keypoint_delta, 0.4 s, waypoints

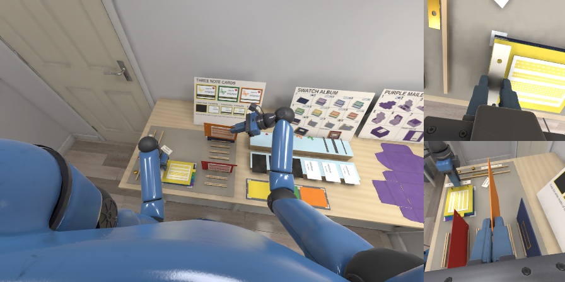R 100 590 444, -81 57 14, 13 -5 99, 5. L -261 773 332, -1 100 -1, 99 0 -12, 21. Base. Head 11 57. Camera 843, 0 84 54, 100 0 0

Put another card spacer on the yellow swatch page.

R500500500501500506499500495 L501513500479500502521500497 B500500500 E500500
